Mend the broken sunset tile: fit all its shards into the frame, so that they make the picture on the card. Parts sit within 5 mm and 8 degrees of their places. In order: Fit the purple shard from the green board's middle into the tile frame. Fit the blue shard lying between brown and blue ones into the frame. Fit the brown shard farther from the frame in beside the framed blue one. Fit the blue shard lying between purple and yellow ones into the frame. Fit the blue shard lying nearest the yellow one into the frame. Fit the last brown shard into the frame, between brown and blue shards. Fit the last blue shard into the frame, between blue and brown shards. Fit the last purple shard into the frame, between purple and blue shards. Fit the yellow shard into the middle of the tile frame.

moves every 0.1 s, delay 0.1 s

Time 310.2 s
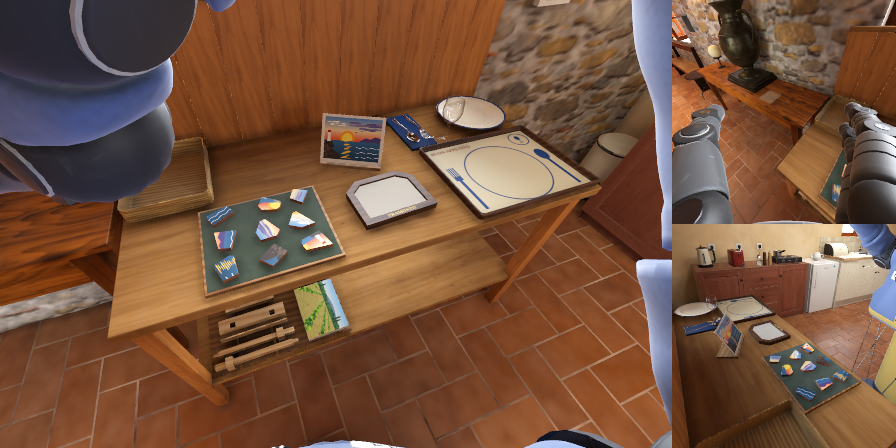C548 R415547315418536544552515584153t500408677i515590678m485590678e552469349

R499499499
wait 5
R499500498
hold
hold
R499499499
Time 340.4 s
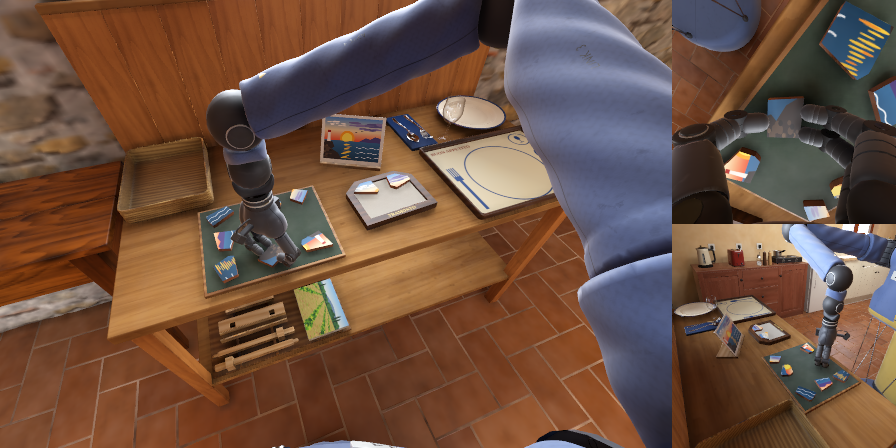C548 R463653360501600500416501554036t500471660i515528661m485529661e561527375

Rt500502497i500498498m500497498
Rt500505497i500496498m500496498
Rt500506497i500496498
Ri500495499m500495499
Rt500507497
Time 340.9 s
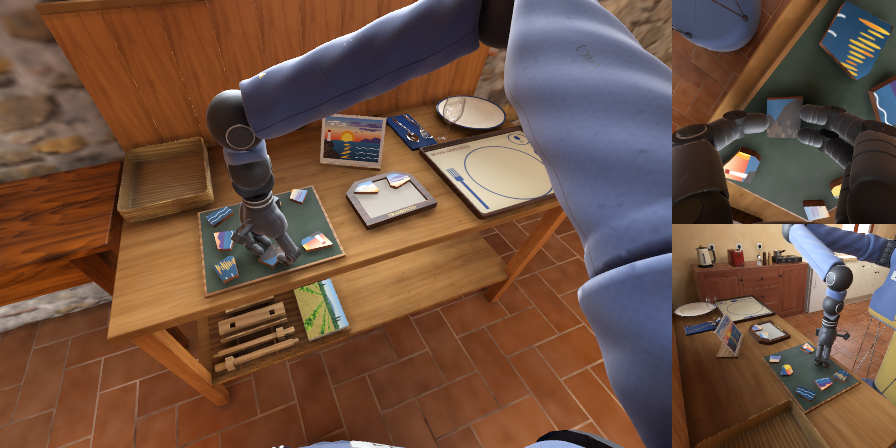C548 R463653360501600500416501554036t500470659i515528660m485528660e561527375

hold
Ri500495498
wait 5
R500500499
hold
hold
R499498499
R499496499
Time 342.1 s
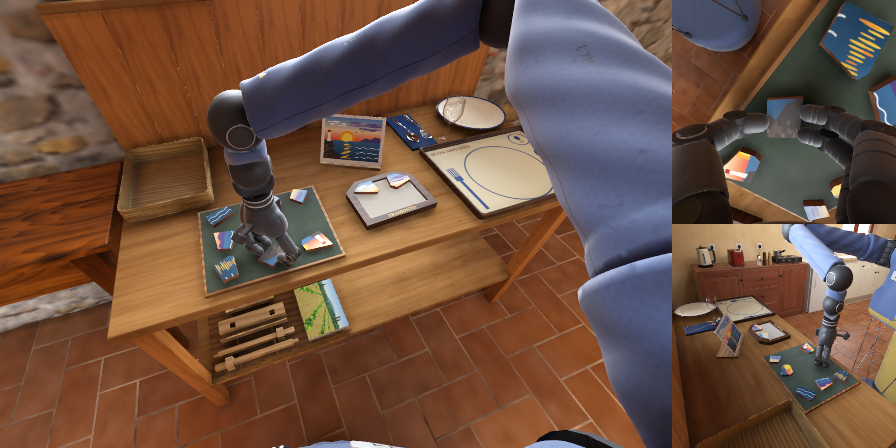C548 R463653360501600500416500554036t500470659i515528660m485528660e561527375

R499492499
R500488499
R504485501500496500500
R509484505500489500500
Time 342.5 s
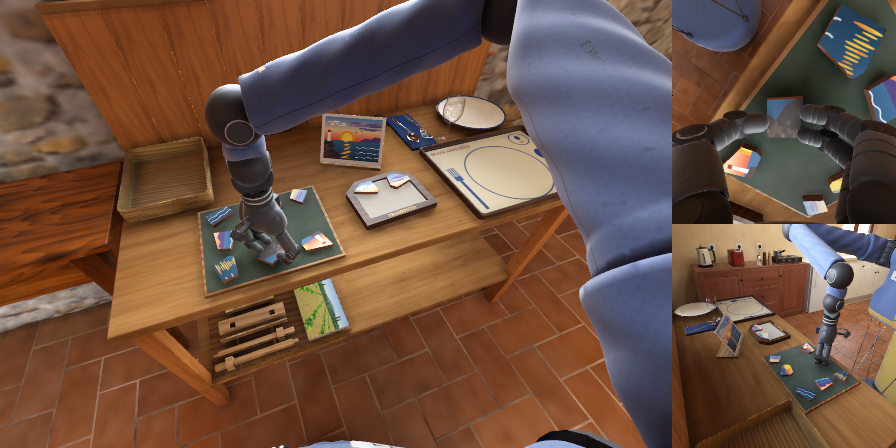C548 R464650360501600500415500553036t500470659i515528660m485528660e563524374

R518486510500480500500e520484495
R526489515500471500500e527483494
R532492518500465500500e532486493
R534495520500461500500e532486492
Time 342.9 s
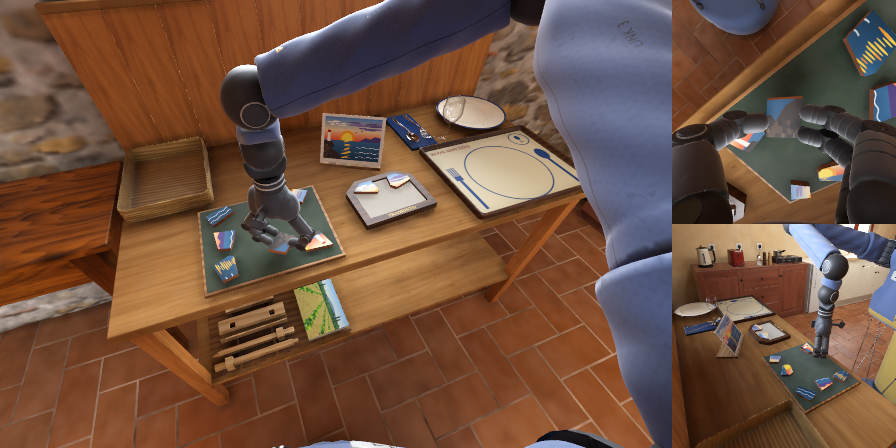C548 R473645365500600500402500521036t500470659i515528660m485528660e574517372

R535496520500460500500
R535496520500461499500
R534498520500462499500
R533498520500462500500e528489490
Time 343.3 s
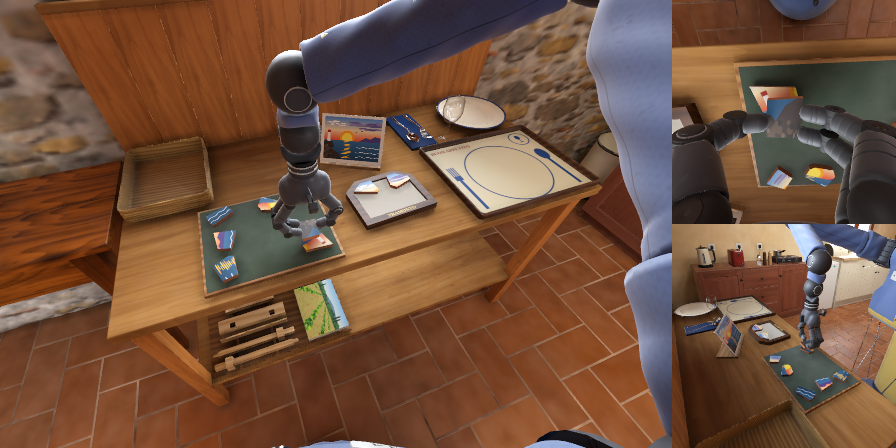C548 R488643374500600500408500462036t500470659i515528660m485528660e588512368

R534498520501461500500
R535498520501461500500
R535499520500461499500e525492490
R534500519500461499500e521491490
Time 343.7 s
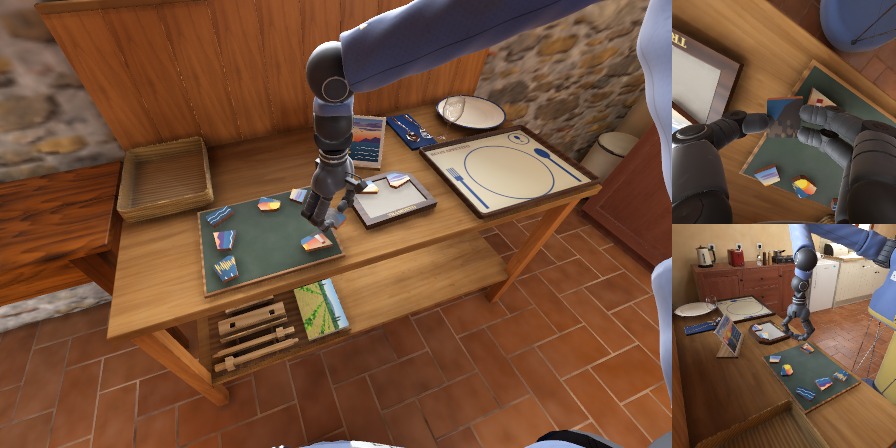C548 R504643384500600500445500417036t500470659i515528660m485528660e600507363

R533500520501461500500e521493490
R534501520501461500500e521494490
R533502519501463499500e520499492
R531502518501466499500e525512494
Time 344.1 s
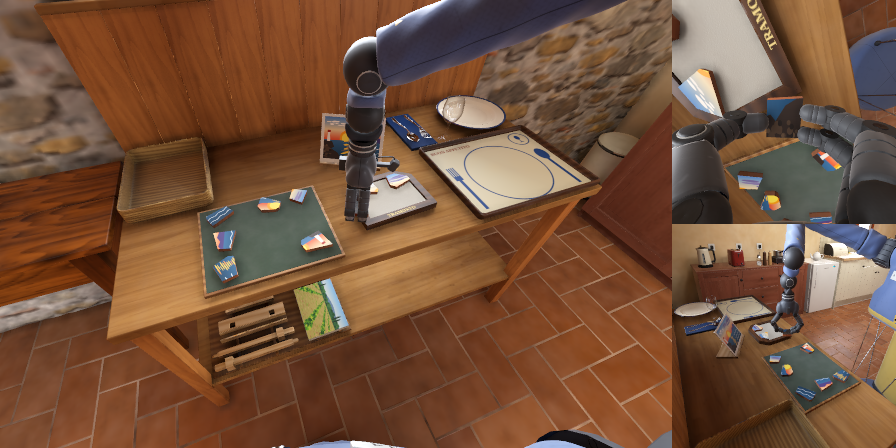C548 R517644392500600500494500400036t500470659i515528660m485528660e607504359

R524504513500473500500e521514496
R516507508500482500500
R507504504501490499500
hold
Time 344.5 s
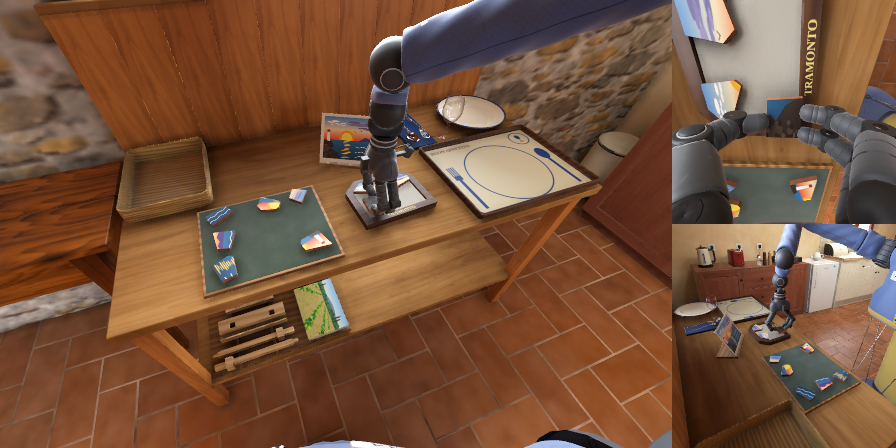C548 R528646398500600500534500406036t500470659i515528660m485528660e614507357

R499499499
R499499499500500500500
hold
hold
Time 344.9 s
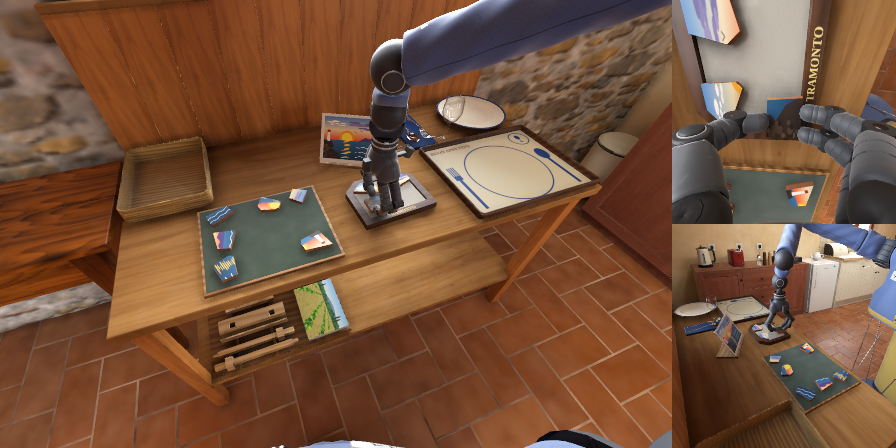C548 R529647399501600500538500407036t500470659i515528660m485528660e614507357

R499500499
R500501499
R500503500
R500505500
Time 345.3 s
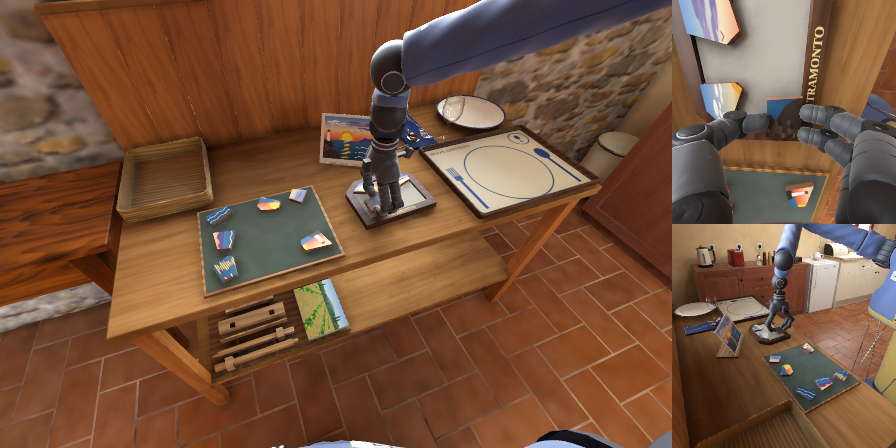C548 R529648399501600500538500407036t500470659i515528660m485528660e614508358

R499506499
R499506498
R499504498
R498502497
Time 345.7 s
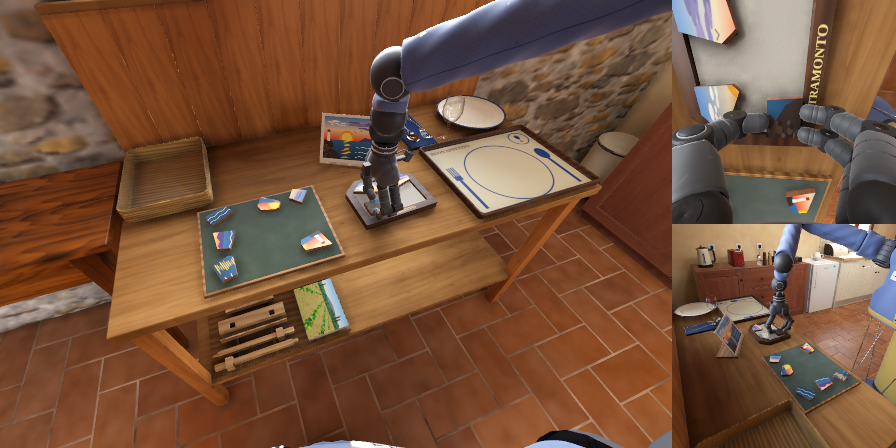C548 R529651399501600500538500407036t500470659i515528660m485528660e614510359

R498500496
hold
hold
Rt500504498i500496498m500496498
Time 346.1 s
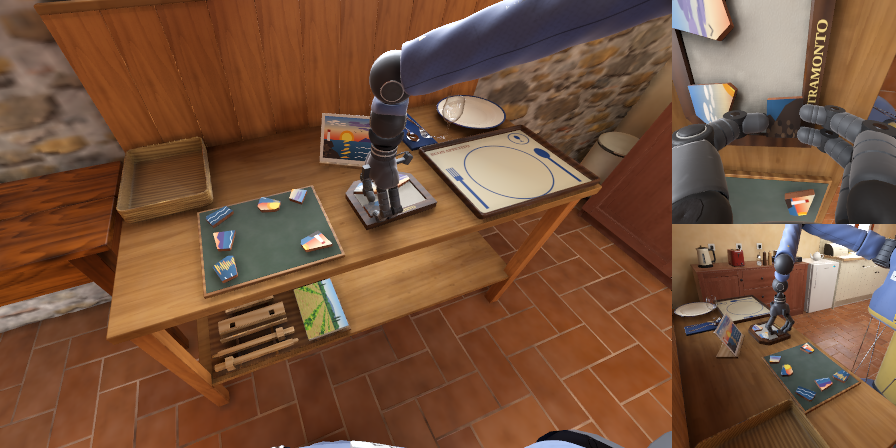C548 R529652398501600500538500407036t500470659i515527660m485528660e614510359

Rt500501500i500499500m500499500
Rt500499500i500501500m500501500
R499499499t500498500i500503500m500503500
Rt500497500i500504500m500504500
Rt500498500m500503500
hold
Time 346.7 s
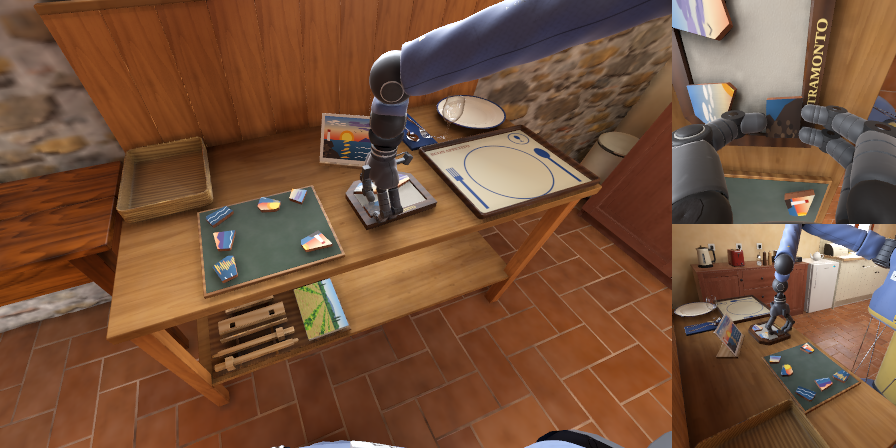C548 R529652398501600500538500407042t500467659i515531660m485531660e614511359

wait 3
R499496499
R499494499
R500491499
R499488499501500500500t500501500i500499500m500499500
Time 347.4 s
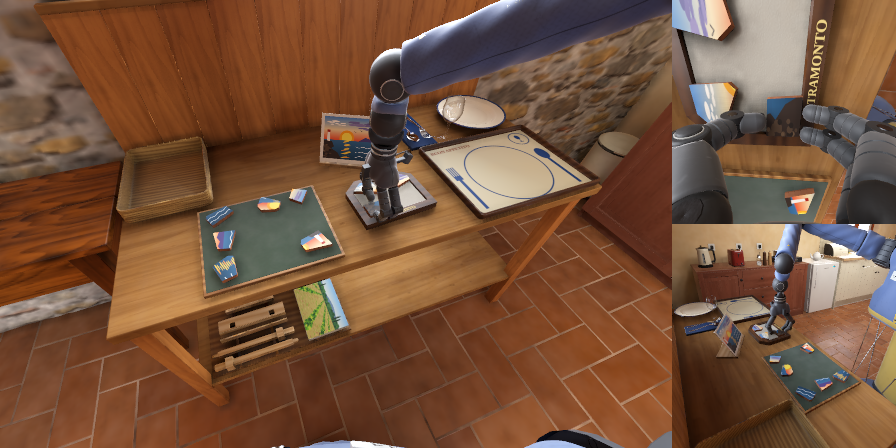C548 R529650398501600500538500407042t500467659i515531660m485532660e614510358

R494487498503499501500
R487488497506498501500
R476488497512497502500m500499500e496492499
R465487495517495504500e493492500
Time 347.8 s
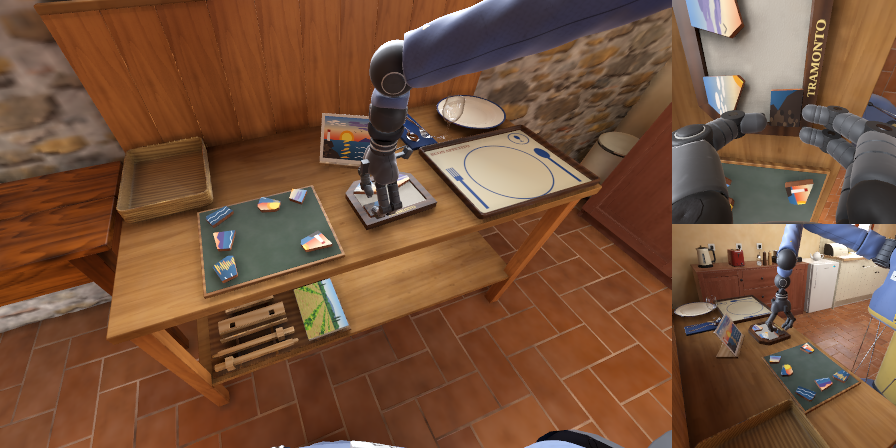C548 R525646398499600507539507408040t500468659i515530660m485531660e614506357

R455487494521493506500e489496503
R448488494522492507500e484499507
R446489493521492507500e478503511
R445491494518492507500e475507513
